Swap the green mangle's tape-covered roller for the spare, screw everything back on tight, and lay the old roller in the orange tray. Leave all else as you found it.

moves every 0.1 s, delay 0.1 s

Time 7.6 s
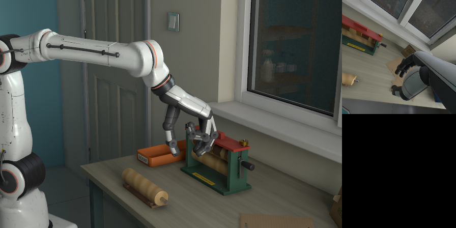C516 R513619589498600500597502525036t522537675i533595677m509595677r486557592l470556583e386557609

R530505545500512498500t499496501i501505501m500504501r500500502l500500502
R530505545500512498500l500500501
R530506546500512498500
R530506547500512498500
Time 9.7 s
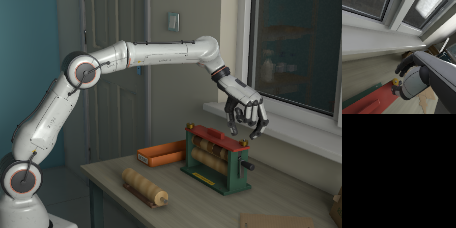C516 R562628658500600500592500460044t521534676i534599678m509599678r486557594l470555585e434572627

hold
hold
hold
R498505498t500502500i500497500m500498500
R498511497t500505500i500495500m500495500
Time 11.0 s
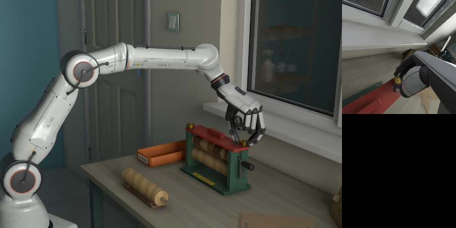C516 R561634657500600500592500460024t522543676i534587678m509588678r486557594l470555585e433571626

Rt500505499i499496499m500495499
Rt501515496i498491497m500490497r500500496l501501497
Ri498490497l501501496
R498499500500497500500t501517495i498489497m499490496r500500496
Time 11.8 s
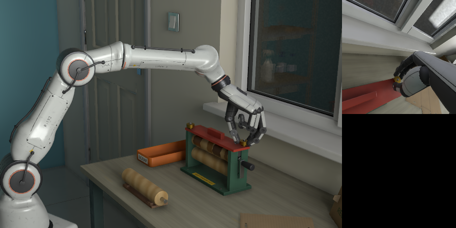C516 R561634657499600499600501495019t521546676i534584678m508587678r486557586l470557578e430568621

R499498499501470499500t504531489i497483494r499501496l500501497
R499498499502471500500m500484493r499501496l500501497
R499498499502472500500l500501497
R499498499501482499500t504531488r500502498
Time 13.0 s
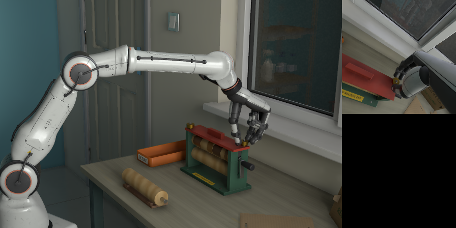C516 R564634657499600500590501544028t521535678i534583677m509585677r486560580l468559573e435571617

R519500502t501509498i500504500m500504500l501500500
R516500509t504507498i500506500m500505500r500500501l501499501
R509500515500500499500t505498499i500511500m500509500r500498506l501498505
R502499518t506495500r500499505l500499505
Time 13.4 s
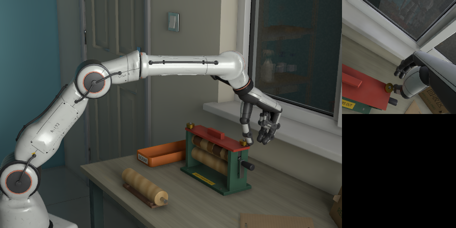C516 R573634658499600500590501544030t518540676i534590678m509592678r486559581l469558574e444577618

R494499518t506493501r500498509l501499504
R486499516t508491501l502497505
R481499508t505489502r500499506l501498505
R480500500t502487502l501499504
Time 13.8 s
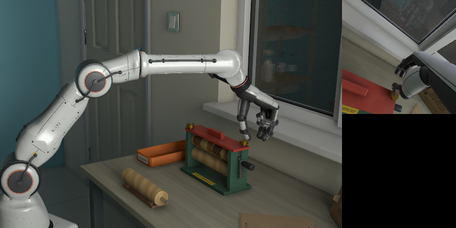C516 R570634665500600500590500544036t525541675i534598678m509598678r486557591l470555581e444577621

R483500492t498488502r500500502l500500502
R488500486t497493501l500500502
R495499483t496496501
R502499483t496499501
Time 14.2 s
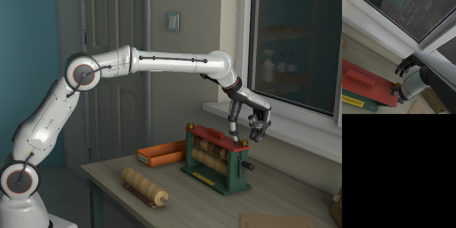C516 R564634660500600500590500544049t524527677i534598678m509598678r486557594l470555584e436571618

R509499486t496502500
R514500492t498505499
R516499499t498507499
R515499506t500509499
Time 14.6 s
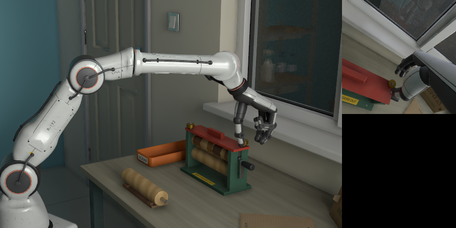C516 R569634656500600500590500544050t520526677i534598678m509598678r486557594l470555585e439573617

R510498514t502510499
R504498519t505510499
R495498520t507506500
R487499518t508502500
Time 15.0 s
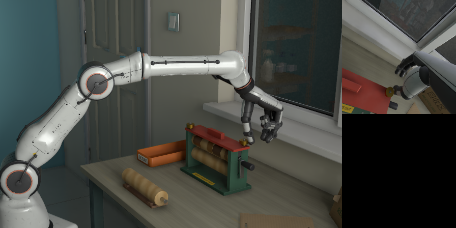C516 R574634661500600500590500544037t516539675i534598678m509598678r486557594l470555585e445578619

R481499511t508496501
R480499502t504493501
R482499493t501491502
R486498487t498491502
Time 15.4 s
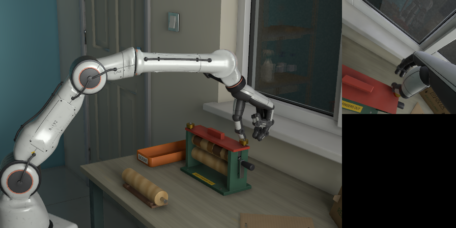C516 R567634665500600500590500544036t526540675i534598678m509598678r486557594l470555585e440574620

R493499483t497492501
R501499481t494493501
R509500483t493497500
R515500489t493501500
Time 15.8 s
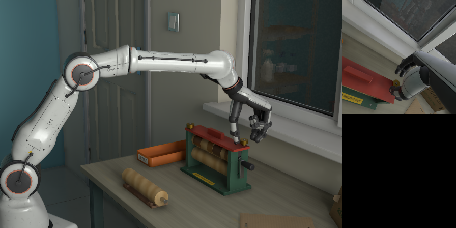C516 R565633658500600500590500544048t525528678i534598678m509598678r486557594l470555585e436571618

R517500499t495504499
R516499506t498506499
R510499513t501507499
R505498519t504508499
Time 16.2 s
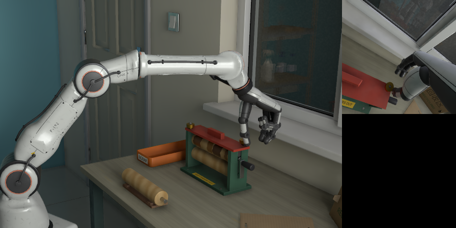C516 R573634658499600500590501544046t515530677i534598678m509598678r486557594l470555585e445577619

R496498520t506506500
R488498518t508502500
R481498513t510496501
R479499503t506492502
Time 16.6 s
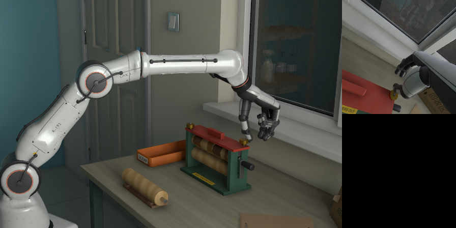C516 R571633665500600500590500544034t520543675i534598678m509598678r486557594l470555585e444577621

R481499494t503489502
R485499487t499490502
R492499483t497492501
R500499481t495495501
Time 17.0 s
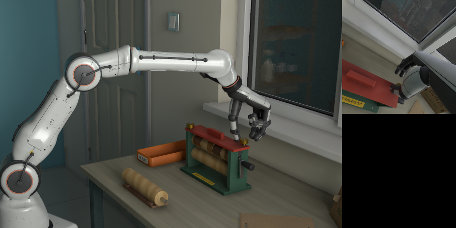C516 R564633662500600500590500544044t526533677i534598678m509598678r486557594l470555585e437572619

R508500484t496499500
R514500490t497501500
R517499498t498504500
R517499505t499505499
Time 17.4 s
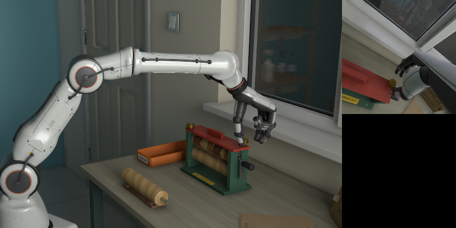C516 R568633656500600500590500544049t520528677i534598678m509598678r486557594l470555585e439573617

R512499513t501506499
R505499519t504506499
R496498520t505503500
R488499519t507501501
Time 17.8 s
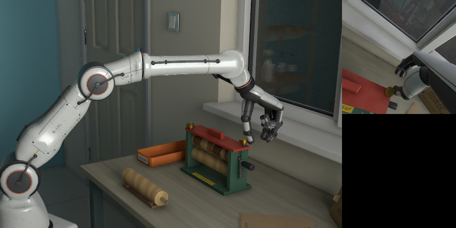C516 R574633660500600500590501544039t516537676i534598678m509598678r486557594l470555585e446578619

R482499513t507496501
R479500504t505492502
R480499494t501491501
R484498488t498493501
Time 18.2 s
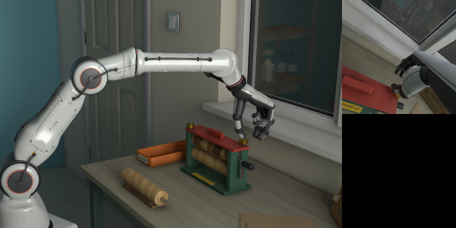C516 R567633665500600500590500544040t525537677i534598678m509598678r486557594l470555585e441575621

R492498483t497495501
R498499481t497498500
R495499486t497500500
R489499493t497502499
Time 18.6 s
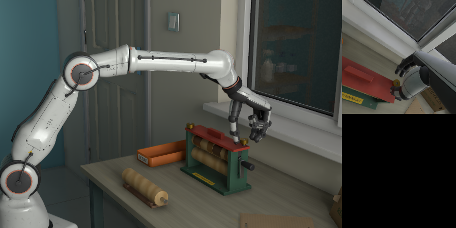C516 R564633658500600500590500544046t523530677i534598678m509598678r486557594l470555585e436571618

R489498498t499504499
hold
Rt500503500
hold
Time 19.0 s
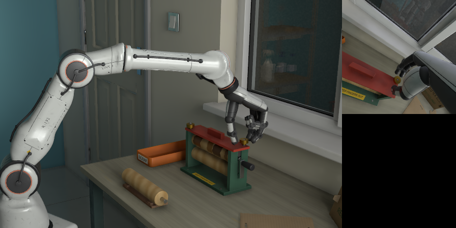C516 R561633657500600500590500544043t522534676i534598678m509598678r486557594l470555585e432569616

Ri500498500m500498500
Rt500504500i500495500m500496500
Rt500505500i500495500m500496500
Ri500495500m500496500
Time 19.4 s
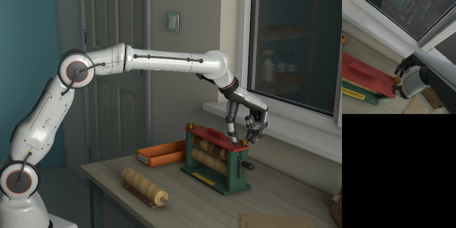C516 R561633657500600500590500544036t522537677i534594678m509595678r486557594l470555585e433569617

Rt500504500i500495500m500496500
Rt500504500i500495500m500496500
Rt500504500i500495500m500496500
Rt499504500i500495500m500496500
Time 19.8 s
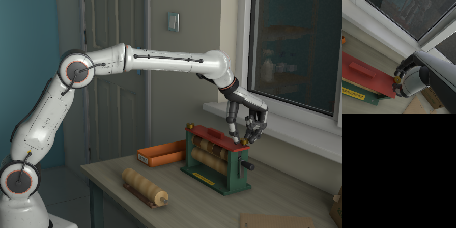C516 R561633657500600500590500544024t522543677i534587678m509589678r486557594l470555585e433569617

Rt499504500i500495500m500496500
Rt500502500i500499500m500499500
R499499499t501508497i499496498m500497498r500501498l501501498
Rt502515495i498493497m500494497r500500496l501501496
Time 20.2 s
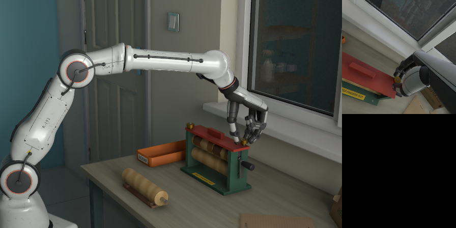C516 R561633657500600500590500544022t521544677i534585679m509588678r486557594l470555585e433569617

R499499499500498500500t502517495i498492497m500492497r500500496
R499498500500488500500r500500496l501501496
R499498500500477500500r499500496l501501497
R499499499501470500500r499500496l500501497
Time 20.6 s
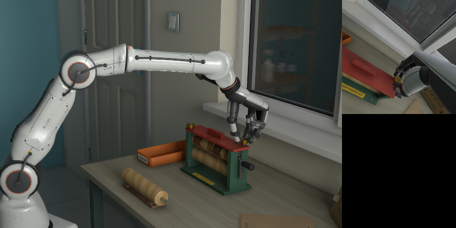C516 R561633657500600499584501555019t522546676i534585678m509588678r486557588l470557579e434570616

R500499499501466500500r500501496l500500497
R500496499501471500500r500501496l500501497
R499490499501486501500
R499484499r500501497l500501497
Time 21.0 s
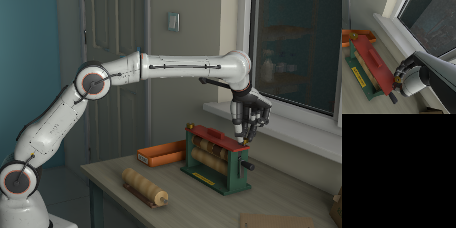C516 R561632657500600500553500584019t522545676i534585678m509587678r486558583l470558575e445577614

R499482500
R496485497500502500500r499502498l500501498
R491488492500506500500
R485493486500510500500
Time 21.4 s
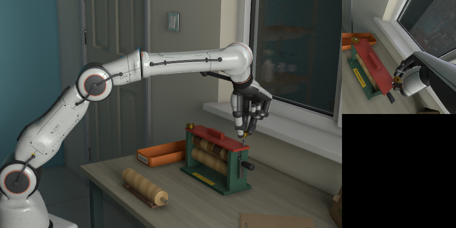C516 R560626656500600500555500583019t522545676i533585678m509587678r486559581l469559573e446578614

R479501480500514500500r500502499
R475507476500517500500
R474510475500518500500
R475513476500518500500
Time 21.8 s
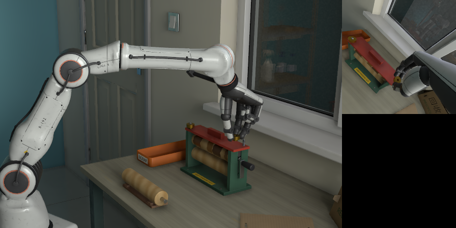C516 R551628647499600501573500569019t522545676i533585678m509587678r486561580l469559572e431567611

R475519476499518500500
R475528476499518500500
R476536476499517500500
R477542477498516500500
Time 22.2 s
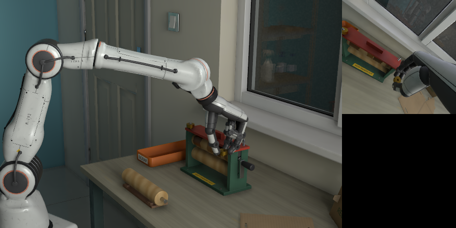C516 R541638637500600502589499546019t522545676i533585678m509587678r486561580l469559572e413561609

R478544479498515500500
R479544480499515500500
R480544480499515501500
R483539483499512501500
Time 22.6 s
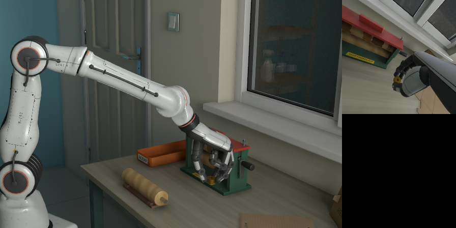C516 R531658627500600501597500523019t522545676i533585678m509587678r486561580l469559572e404558608

R487534488499509500500
R491529492498506500500
R496521497
R499513499
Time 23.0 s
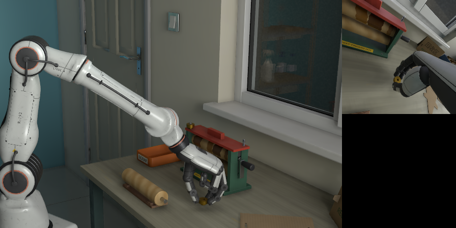C516 R526672622500600501599500511019t522545676i533585678m509587678r486561580l469559572e403558608

hold
R500500500500500500500
hold
hold
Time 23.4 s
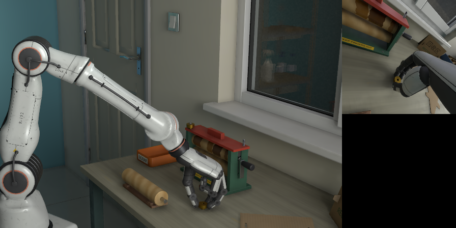C516 R526675622500600500599500511019t522545676i533585678m509587678r486561580l469559572e405559608

hold
hold
R500500500t500516496m499492497
hold
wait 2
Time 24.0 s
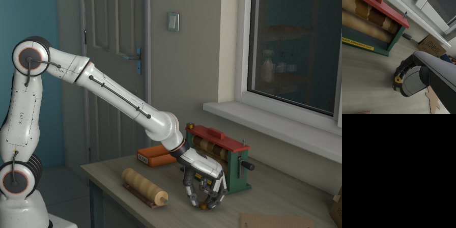C516 R526675622500600500599500511019t521545676i533584678m508587678r486561580l469559572e405559608

Rt501509498i500496499m500495498
Rt500501500i500499500m500499500
Rt500499500i500501500m500501500
Rt500499500i499502500m500502500
Rt500499500i500502500m500502500
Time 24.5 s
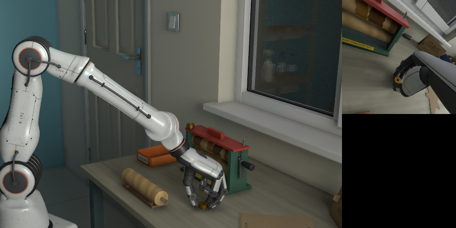C516 R526675622500600500599500511023t521543677i534586678m508589678r486561580l469559572e405559608

Rt500498500i500503500m500503500
Rt500492500i500509500m500508500r500499502l500499502
Rt500491500i500511500m500509500r500500505l500499505
Rr500498505l500498504
Ri500504500m501502500r500495506l501498507
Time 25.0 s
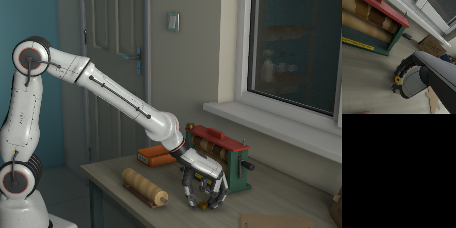C516 R526675622500600500599500511038t521536677i533595678m508597678r486560582l469558575e405559608

Rr500497506l501499505
Rr500498505l500501504
R500495501r500500503l501500502
R500486501r500500503
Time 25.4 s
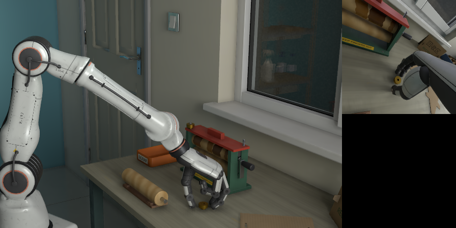C516 R526675622500600500599500511044t521534677i533599678m509599678r486556590l469557582e405559608

R499476505l501499501
R497470516500501500500r500501502l500499501
R496468528500502500500l500499501
R496466538500502500500l500499501
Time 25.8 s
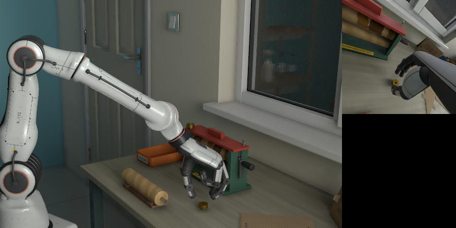C516 R526666626500600500599500510044t521534677i533599678m509599678r486556593l470556583e400558608

R495467542500502500500
R495468544500502501500
R496468544500502501500
R496467544500502500500
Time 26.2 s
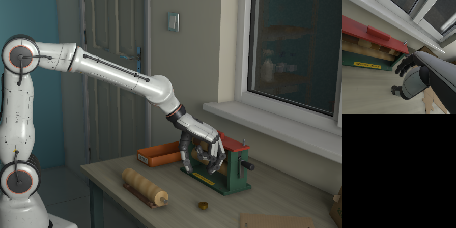C516 R524651643500600500600500507044t521534677i533599678m509599678r486557594l469555584e396558609

R495468543501502500500
R495468544501502501500
R495470544500502501500
R495473546500502500500
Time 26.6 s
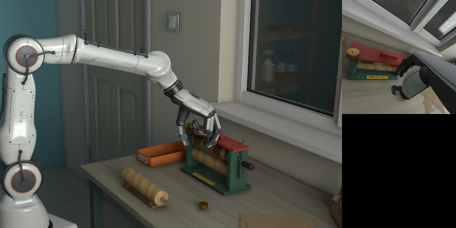C516 R522635665500600500600500502044t521534677i533599678m509599678r486557594l469555584e399558613

R495478548501502500500
R495485550501503501500
R494492552501503501500
R494499550501502500500
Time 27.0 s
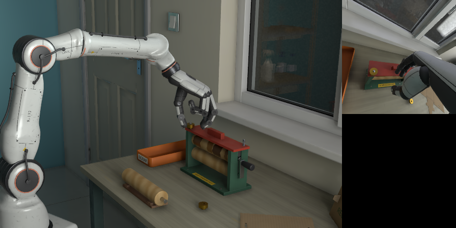C516 R521627684500600500600500498044t521534677i533599678m509599678r486557594l469555584e405559619

R495503542501502500500
R497504530
R498502517
R499500506
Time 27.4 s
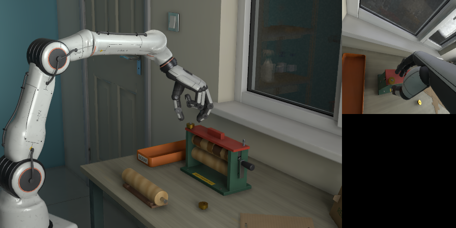C516 R519628703500600500600500495044t521534677i533599678m509599678r486557594l469555584e411563628

hold
R499499499500500500500
hold
hold
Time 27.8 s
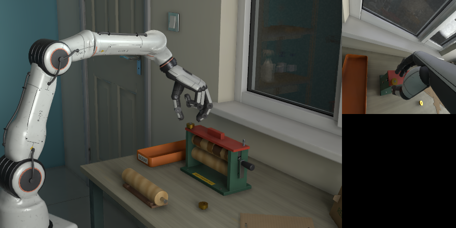C516 R519628705500600500600500495044t521534677i533599678m509599678r486557594l469555584e412563629

R500505498t500506500i500495500m500495500
R500511498
R500512498501501499500t500505500i500495500m500495500
R499509498t500505500i500495500m500495500
